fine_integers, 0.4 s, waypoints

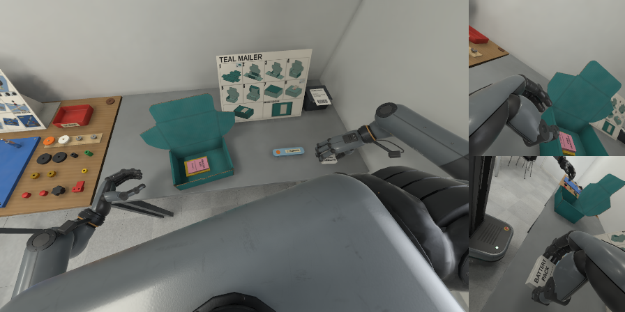R 248 -488 880, 0 1 -100, 32 95 0, 53, tips 17 10 124, 27 80 125, 6 80 124, -16 80 121. L 375 225 955, 16 -94 -28, -99 -17 1, 36, tips 17 -21 123, 26 -73 125, 6 -73 125, -15 -73 121. Base. Head -20 63. Camera 109 -21 1458, 43 -16 -89, -34 -94 0
24767,-48763,88039,-5034,-30951,-91,5329,1651,1011,12382,2654,7972,12451,560,8007,12444,-1558,8045,12113,37538,22469,95466,15636,-13088,11631,3573,1710,-2071,12333,2590,-7294,12471,560,-7295,12472,-1494,-7325,12094,0,0,0,-3486,10987

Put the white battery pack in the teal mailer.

32997,-36745,89580,-8829,-30116,-39,3830,1694,2356,12292,2557,7204,12377,560,7473,12352,-1569,7809,12095,37543,22457,95473,15642,-13091,11628,3594,1716,-2055,12335,2588,-7295,12475,560,-7259,12492,-1504,-7329,12091,1,-2,1,-3484,10987
